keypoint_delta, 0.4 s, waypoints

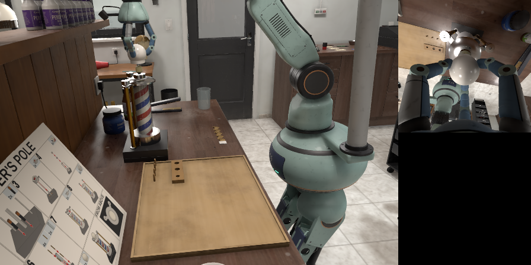R -206 136 1022, -1 100 -1, 19 1 98, 49, tips 0 -32 146, 28 17 146, -28 16 146. Base. Camera 494, -1 39 92, 100 3 0

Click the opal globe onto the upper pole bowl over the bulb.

R500520500503501515497500486t500531486i465477478m535477478
